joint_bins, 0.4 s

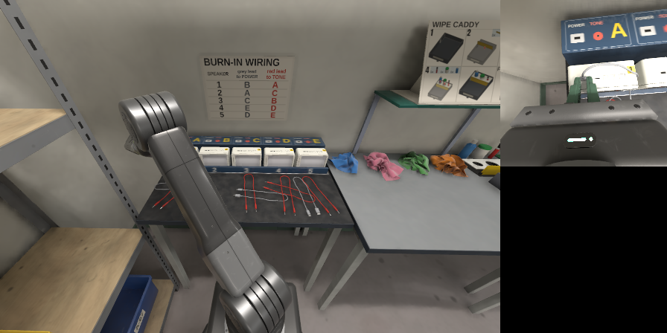R joints -47 51 63 -40 44 69, 667 426 134, 63 1 -78, 3 -100 0, 11. Torso joints 368. Base. Head 3 38. Camera -83 6 623, 79 4 -62, 5 -100 0

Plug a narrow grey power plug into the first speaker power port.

128 127 129 128 127 126 55 128 128 128 128 128 128
